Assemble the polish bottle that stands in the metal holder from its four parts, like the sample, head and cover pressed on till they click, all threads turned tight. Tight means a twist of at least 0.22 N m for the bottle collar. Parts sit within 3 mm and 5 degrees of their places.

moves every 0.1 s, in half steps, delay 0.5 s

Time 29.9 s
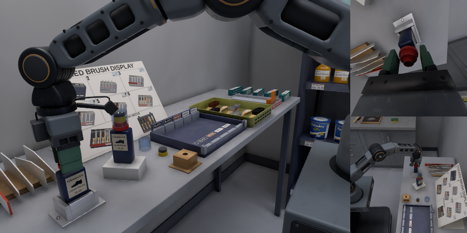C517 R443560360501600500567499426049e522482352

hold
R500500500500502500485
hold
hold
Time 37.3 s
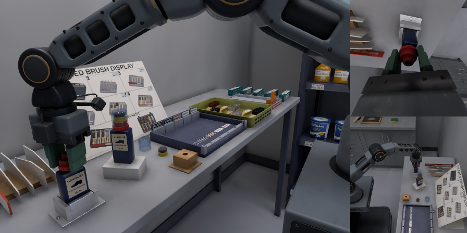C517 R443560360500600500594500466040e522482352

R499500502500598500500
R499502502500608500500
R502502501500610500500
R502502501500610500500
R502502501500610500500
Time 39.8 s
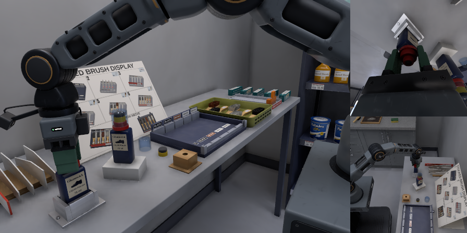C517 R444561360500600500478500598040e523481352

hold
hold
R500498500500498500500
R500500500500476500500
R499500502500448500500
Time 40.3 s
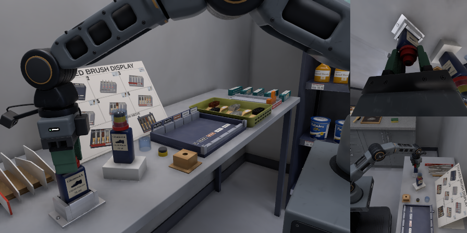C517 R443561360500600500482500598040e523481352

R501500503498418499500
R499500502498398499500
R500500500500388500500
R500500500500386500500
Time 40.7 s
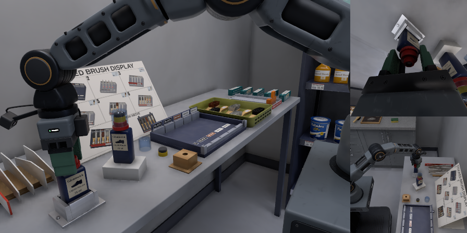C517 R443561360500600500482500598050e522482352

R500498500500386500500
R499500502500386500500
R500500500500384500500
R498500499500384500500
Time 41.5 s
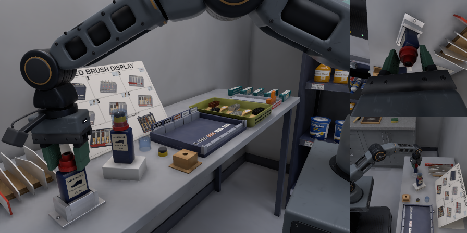C517 R443561360500600500400500499050e522482352

R501500498500384500500
R500500500500386500500
R500500500500386500500
R501500498500384500500
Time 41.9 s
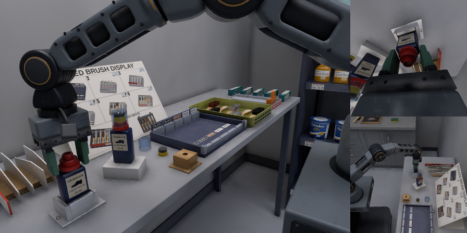C517 R443561360500600500434500425050e522482353

R501500498500384500500
R500500500500386500500
R502500501500386500500
R502500501500386500500
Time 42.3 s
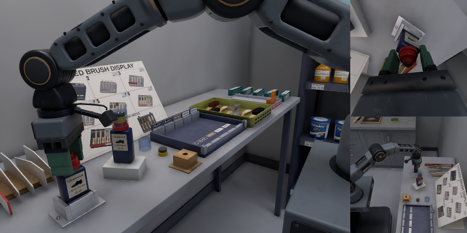C517 R443561360500600500513500401050e522482352

R502498501500386500500
R500500500500386500500
R500500500500386500500
R500500500500386500500
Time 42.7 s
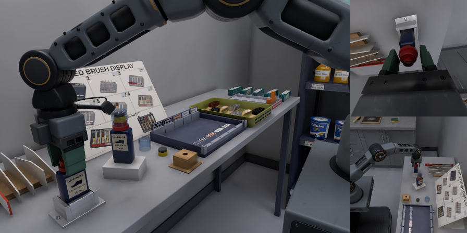C517 R443561360500600500583500444050e522482352

R502498501500400500500
R502500501500418500500
R500500500500450500500
hold
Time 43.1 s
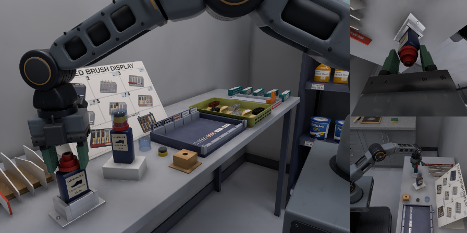C517 R443561360500600500597500525050e522482352

hold
R500500500500500500500
hold
R500500500500500500480
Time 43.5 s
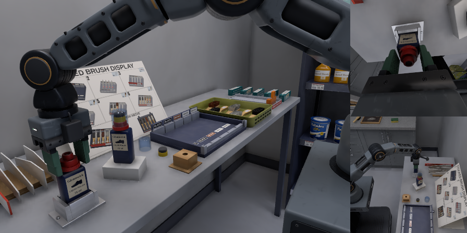C517 R443561360500600500555499583050e522481352

hold
hold
hold
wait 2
R502498501500502500500
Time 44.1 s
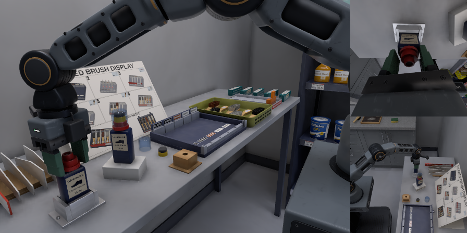C517 R443561360500600500548499588050e522482352

R500500500500524500500
R500500500500552500500
R500500500500580500500
R500500500500600500500
R500500500500612500500
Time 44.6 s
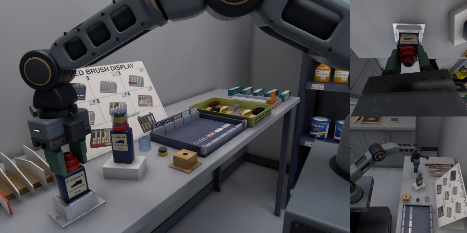C517 R443561360500600500548499588040e522482352

R500500500498614499500
R500500500498614499500
R500500500500614500500
R500500500501614498500
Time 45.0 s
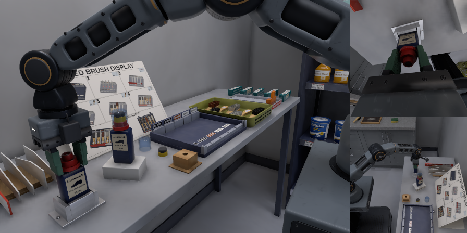C517 R443561360500600500575500566040e522482352

R500500500498614499500
R500500500498614499500
R500500500498614499500
R500500500499614497500
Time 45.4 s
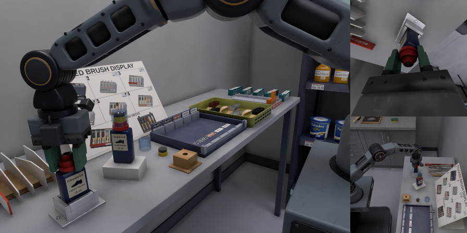C517 R443561360500600500599500489040e522482352

R500500500498614499500
R502500501500614500500
R502500501500614500500
R500500500498614499500
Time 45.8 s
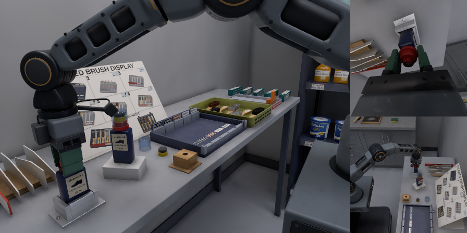C517 R443561360500600500558500419040e522482352

R500500500498614499500
R501500498500614500500
R501502498499614502500
R501502498499614502500
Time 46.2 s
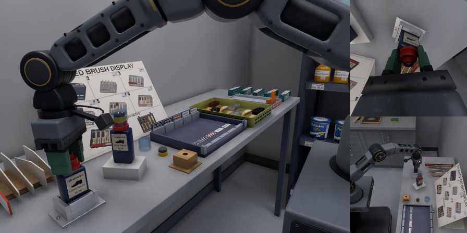C517 R443562360500600500478500402040e522482352

R500502500497614501500
R500502500499602502500
R500502500500586500500
R500502500500566500500
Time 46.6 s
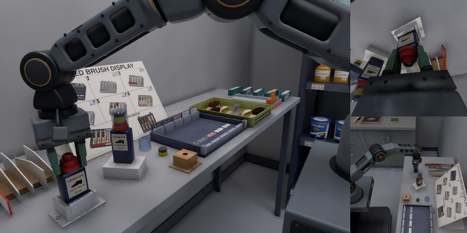C517 R443562360500600500413501451040e522482352

R500502500500548500500
R500502500500534500500
R500502500500524500500
R500502500500516500500
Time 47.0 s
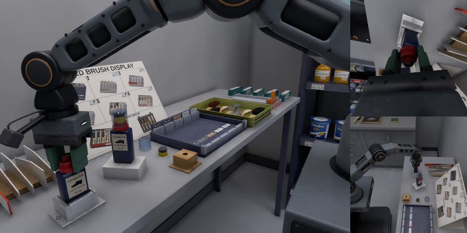C517 R443562360500600500404500529040e522482353

R499502497502510501500
R499502497502506501500
hold
hold
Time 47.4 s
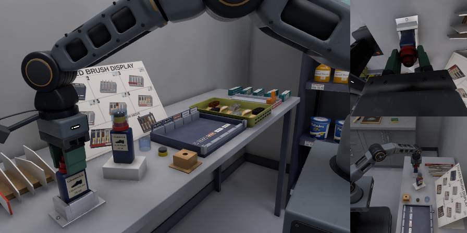C517 R443562360500600500422500563040e522482353

R500502500499504502500
R500502500499506502500
R500502500500506500500
R498502499500506500500
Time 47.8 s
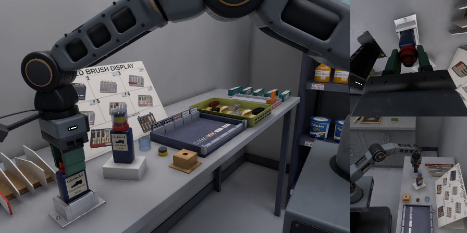C517 R443562360500600500428500569040e522482352

hold
hold
R500502500500502500512
hold
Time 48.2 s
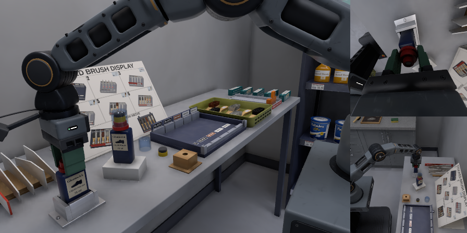C517 R443562360500600500429500571040e522482353

hold
hold
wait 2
R500496500
R500482500
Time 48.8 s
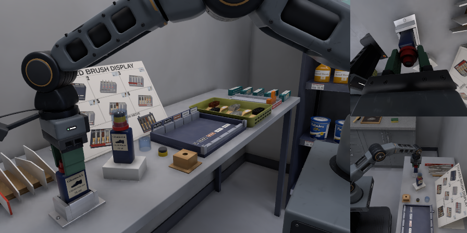C517 R443562360500600500431500572040e522482353

R502468501502498501500
R515458501506484500500
R531458503511466500500
R544464519516448497500
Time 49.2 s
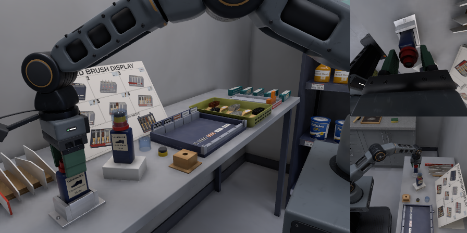C517 R443562360500600500431500572052e522482353

R551474534521436495500
R551486542522430493500
R547492541522426491500
R542496541522426487500
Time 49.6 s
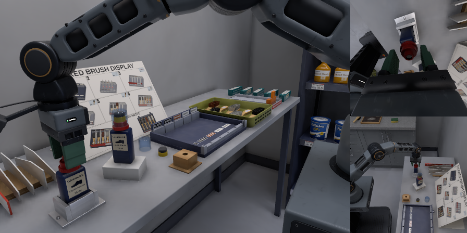C517 R444557360500600502428499569052e524478352

R539496540521428482500
R537498539520428482500
R535500538520428480500
R533502538521428478500
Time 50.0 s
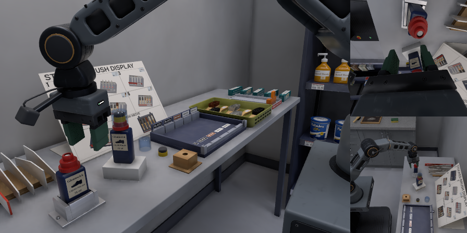C517 R454551366498599515405494531052e533467351

R530504534520428475500
R530504534518428475500
R528504534517430472500
R528504534517430470500
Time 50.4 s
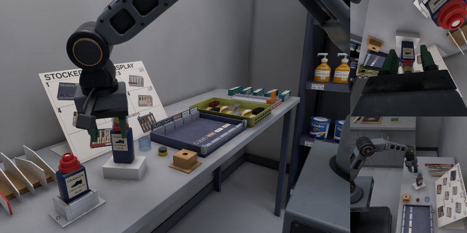C517 R463550375497596529403504477052e539462352

R525506535517430470500
R526506533516430469500
R526508533516432468500
R525508535514432467500
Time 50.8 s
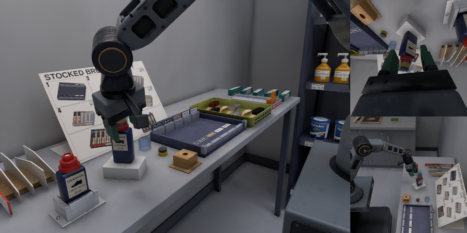C517 R469551382493591540431525432052e543458352

R524510534514432467500
R524510534515432465500
R524512532515430465500
R524514534515432465500
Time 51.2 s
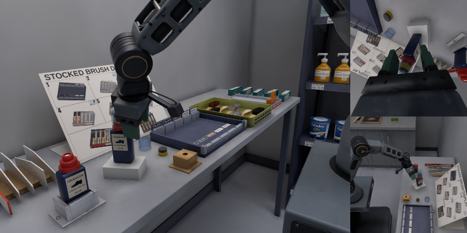C517 R475552390490588547480545413052e546456354

R524514534513432464500
R521516535513432464500
R523518536513432464500
R520522537513432464500
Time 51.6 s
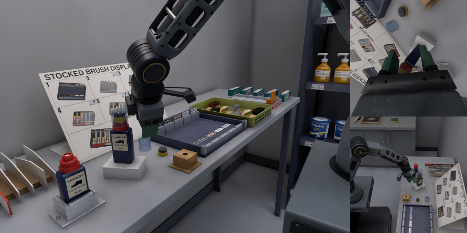C517 R480554397486585551536552423052e548455356

R520526539513432464500
R517532540512432466500
R515538540511434466500
R510542538509438469500
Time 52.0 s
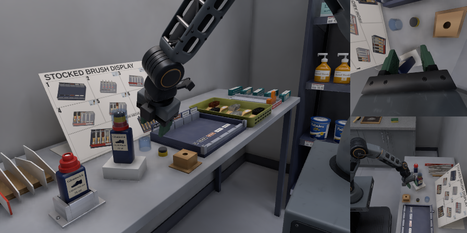C517 R485557404482584551580543458052e550454360

R501544532510446474500
R497538520506464483500
R497528509503480491500
R497514503
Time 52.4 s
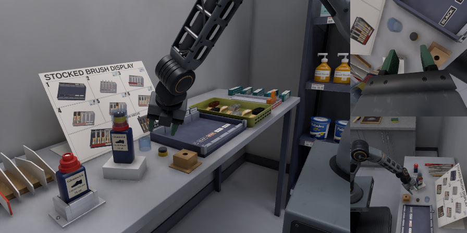C517 R489563413478584549597521508052e550456365

R499506502
hold
hold
hold
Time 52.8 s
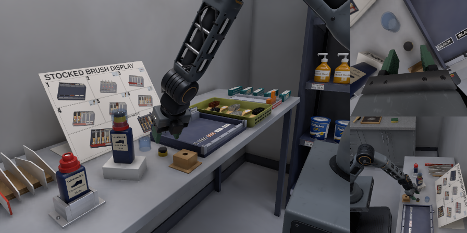C517 R490572419476586545589502545052e546461371

hold
hold
R497506503500500500490
R493512508
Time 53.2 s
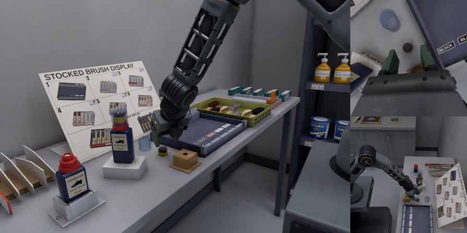C517 R490574420475586545588500548052e545462372

R487524517
R485532522
R485534522
R487532517
R492524510
R499516504
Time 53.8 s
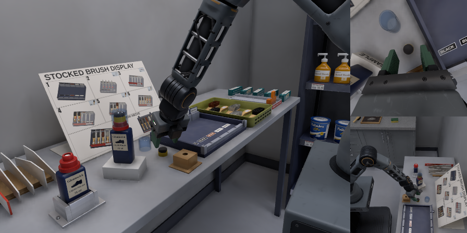C517 R488576421475586545588500548052e544463373

hold
R500502500
hold
hold
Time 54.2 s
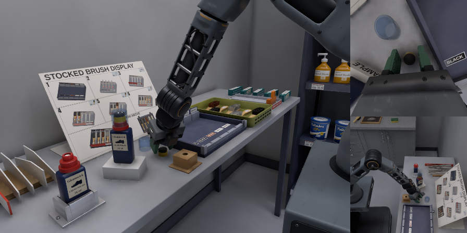C517 R486583425475586545588500548042e539470377

R500500500500500500477
hold
hold
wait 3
R500496500
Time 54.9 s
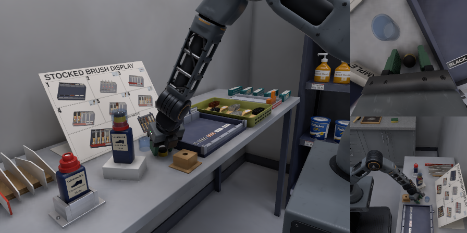C517 R486584425475586545588500548042e538471378

R501482498500498500500
R502466494
R502442477500494500500
R501422456500488500500
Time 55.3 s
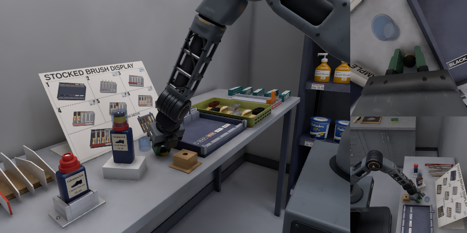C517 R485585425475586545588500548029e538471378

R498416437500484500500
R490420424501480498500
R482428417499478497500
R475436412498476499500
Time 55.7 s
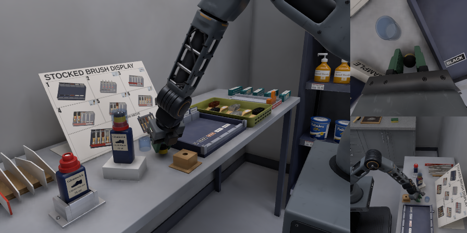C517 R486581425475586545587500549028e540469377

R470442408500474500500
R465448404502474501500
R456454405505474508500
R452458405512474515500
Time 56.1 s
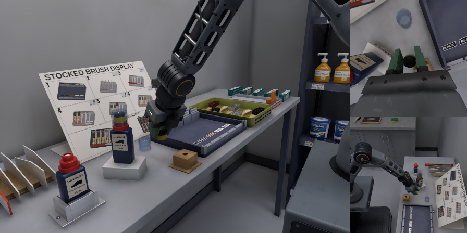C517 R485564413470585542581500558028e549457367

R445464407516474521500
R438470409518476526500
R430482412516478525500
R424492417513478524500
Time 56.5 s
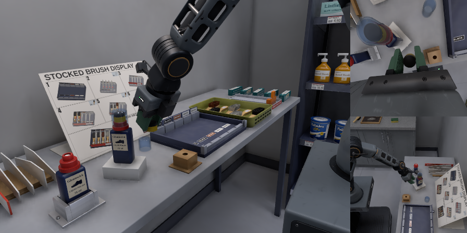C517 R479551394463585537570499572028e557450356

R423508431508482518500
R429520450504486512500
R448526474502492507500
R470522489501496503500
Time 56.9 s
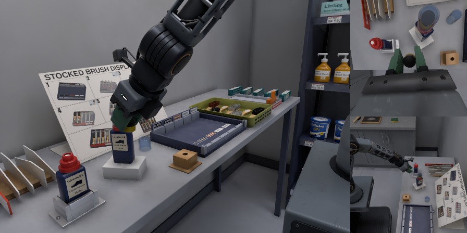C517 R468543374445575537555499583028e558449349

R488512498
R497506501
hold
hold
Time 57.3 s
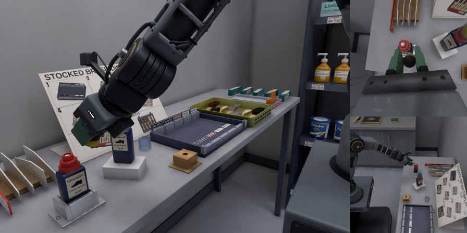C517 R453544359431564534544500590028e549454344

hold
hold
hold
R494502504
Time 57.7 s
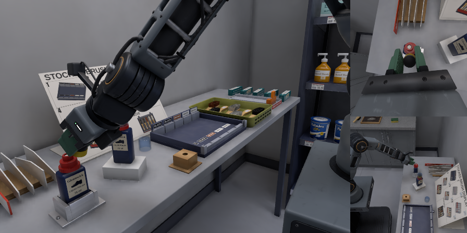C517 R449548357430563533542500591028e544457343

R487504506
R482504508
R479504509
R479504509
R482506508
R485504507
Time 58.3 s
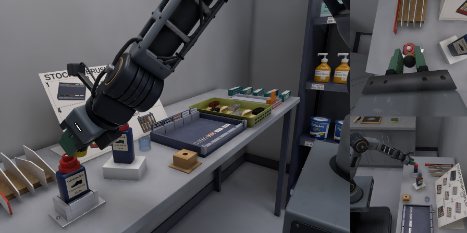C517 R448548358430563533543500590028e544457344

R489502507
R492502504
R495500502
R495500502
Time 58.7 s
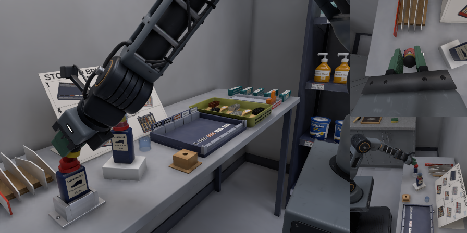C517 R444549360430563533543500590028e541459344

hold
R497502501
hold
R499502502
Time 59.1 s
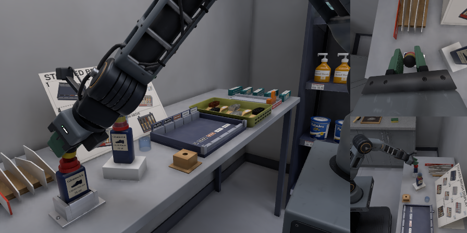C517 R442550361430563533543500590028e539461345

R499500502
R499502504498500493500
R497506503495500485500
R497508501490500481500
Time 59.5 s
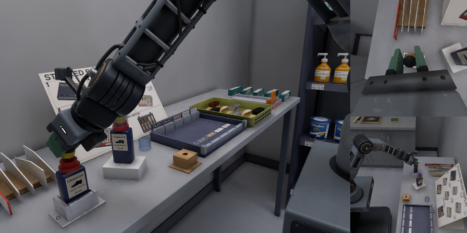C517 R441550361430563533543500590028e539461345

R497506501489500479500
R497504501487500476500
R500506500488500474500
R501506498489498477500
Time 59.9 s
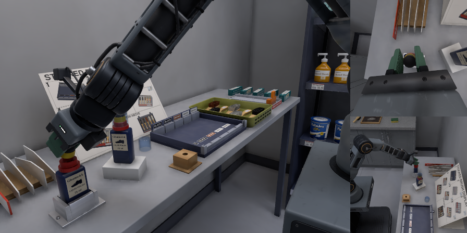C517 R441550361432566532543499590028e538461345

R501506498490498481500
R501506498492500486500
R501504498
hold
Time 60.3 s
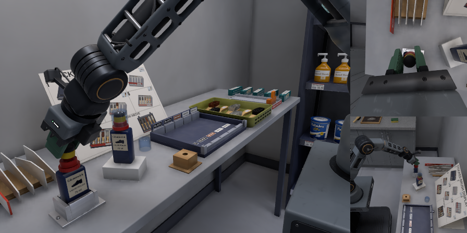C517 R440551362444578527543500590028e537463347

hold
R500506500
R500512500
R500516500
